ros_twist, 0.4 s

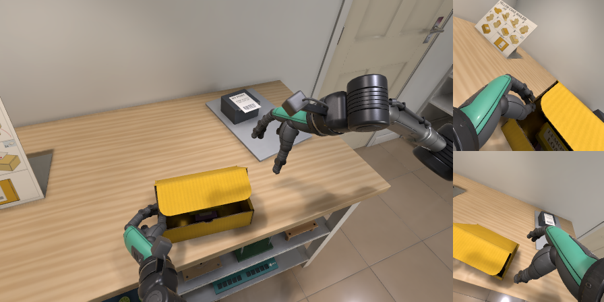R 463 -83 253, 10 28 -95, 97 -25 3, 89, tips 15 -5 125, 24 99 126, 6 98 126, -10 40 66, -21 39 59. L 527 167 109, 68 -63 -37, -68 -73 0, 0, tips 16 -38 124, 24 -54 125, 8 -52 126, -10 -43 56, -22 -42 50. Base. Camera 208 187 614, 58 -38 -72, -51 -86 3

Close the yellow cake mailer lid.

right_twist: {linear: {x: 0.027, y: 0.174, z: -0.016}, angular: {x: -0.39, y: 0.17, z: -0.02}}
right_gripper: {position: 0.090}
right_thumb: {thumb_x: 0.000, thumb_y: 0.000, thumb_z: 0.000}
right_index: {index_x: 0.000, index_y: 0.000, index_z: 0.000}
right_middle: {middle_x: 0.000, middle_y: 0.000, middle_z: 0.000}
right_ring: {ring_x: 0.000, ring_y: 0.000, ring_z: 0.000}
right_little: {little_x: 0.000, little_y: 0.000, little_z: 0.000}
left_twist: {linear: {x: 0.000, y: 0.000, z: 0.000}, angular: {x: 0.00, y: 0.00, z: 0.00}}
left_gripper: {position: 0.000}
left_thumb: {thumb_x: -0.002, thumb_y: -0.001, thumb_z: -0.001}
left_index: {index_x: 0.000, index_y: 0.000, index_z: 0.000}
left_middle: {middle_x: 0.000, middle_y: 0.003, middle_z: -0.002}
left_ring: {ring_x: 0.000, ring_y: 0.000, ring_z: 0.000}
left_little: {little_x: 0.000, little_y: 0.000, little_z: 0.000}
cmd_vel: {linear: {x: 0.000, y: 0.000}, angular: {z: 0.000}}
